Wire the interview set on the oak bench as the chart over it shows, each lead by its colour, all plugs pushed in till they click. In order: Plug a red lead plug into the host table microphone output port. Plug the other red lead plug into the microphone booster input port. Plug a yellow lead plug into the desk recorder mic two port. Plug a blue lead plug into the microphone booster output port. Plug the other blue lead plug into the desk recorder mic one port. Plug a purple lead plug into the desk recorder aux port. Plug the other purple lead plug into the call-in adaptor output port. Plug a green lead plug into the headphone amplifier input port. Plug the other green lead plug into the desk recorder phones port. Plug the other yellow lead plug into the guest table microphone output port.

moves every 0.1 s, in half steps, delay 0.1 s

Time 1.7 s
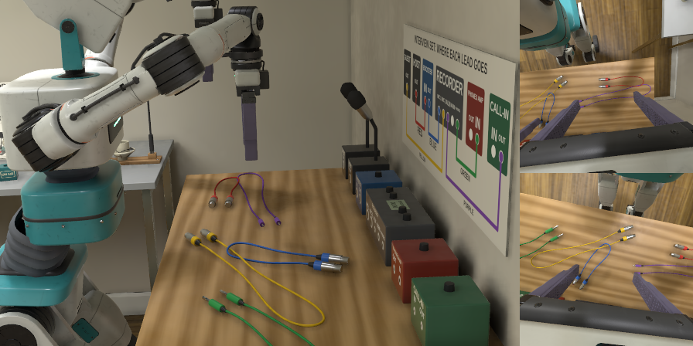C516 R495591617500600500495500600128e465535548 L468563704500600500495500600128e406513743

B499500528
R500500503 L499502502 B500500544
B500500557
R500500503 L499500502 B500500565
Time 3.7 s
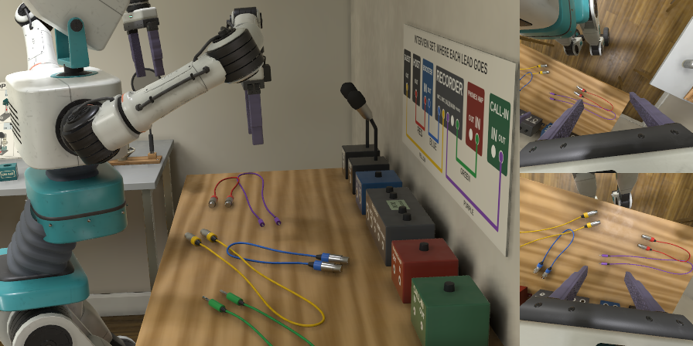C516 R498594657504600505496495600088e491536580 L426566736513599492443515581099e349524749

R547522486515578497460e496500461 L484542520467472484460
R545520485517578498460e497504462 L500544510463474486461
R545522482517578501467e499506463 L517546501460478489500
R543520481519578502500e497506465 L533546493458482492500
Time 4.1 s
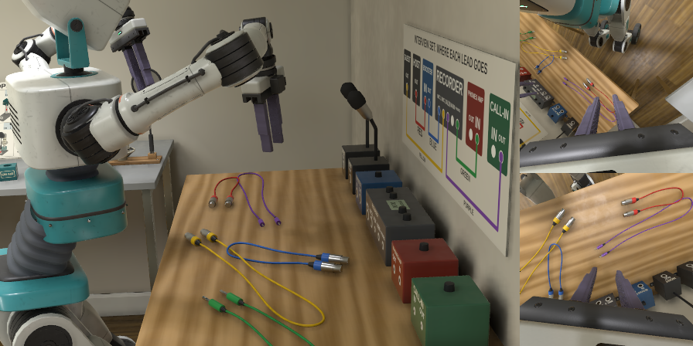C516 R508599654511599513552483584035e491536572 L423575740531591471432542560030e340552760

R543520481520578501500e496508463 L551546484456486498500
R542520480520576501500e495508465 L560546476458490502500
R537518479520570503500e495508468 L565542470461494507500
R535516479520564503500e495508471 L570540467466494511500
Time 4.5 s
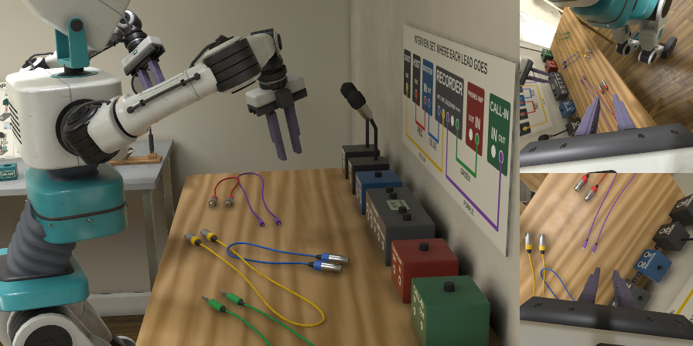C516 R518603650519596518589475538030e490538564 L435585736535576446428559536030e342565763

R533514481519560502500 L574540465470494515500
R531514481517558504500 L576544463475496518500
R528514481519556505500 L577546459480498522500
R529516477523562506500 L584558452485498532500
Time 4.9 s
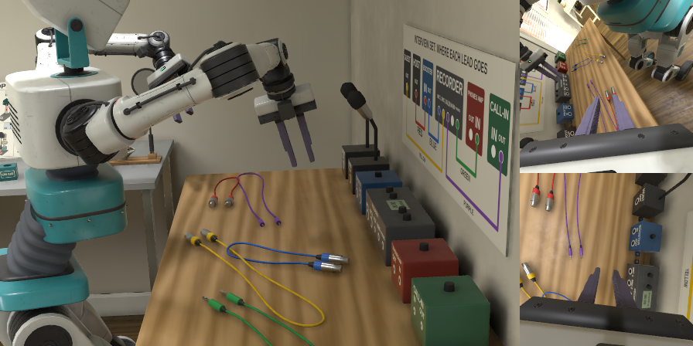C516 R525606645525594522597476491030e489540558 L450595728527567431419554521030e355544762

R532516472526568506500 L592574446490496541500
R535516472526566506500e491508470 L588588447501494544500
R530514475525562507500 L575592460509490543500
R523510477522554505500 L559584481516488538500e618524464
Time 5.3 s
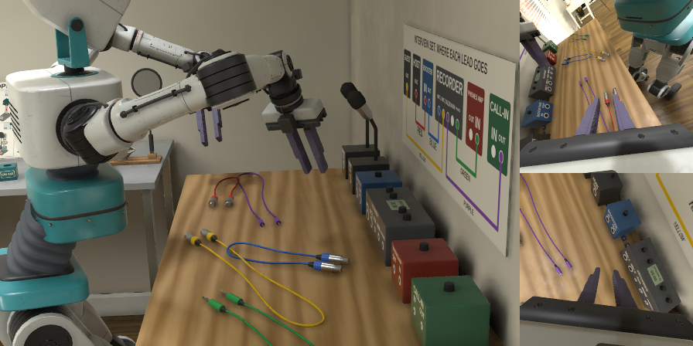C516 R532610640533591526581487442030e487543551 L469611718508570429405527516030e390536758

R518510481519544505500 L547574496519488533500e583540477
R513506487515532504500 L532556508520488523500e550542492
R509504489509520502500 L520538511516490515500e524538502
R505502494506512499500 L509520507511494509500e510524503
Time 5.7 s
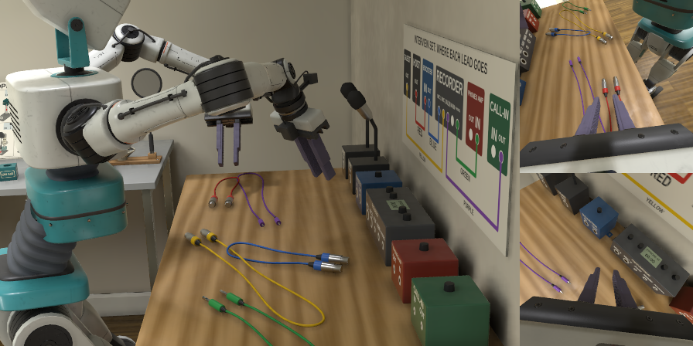C516 R535612636537589527560499420030e486545547 L477626718497579439400503509030e410543753

L506510502e504510501
Le502504501
hold
L500500500500500500500
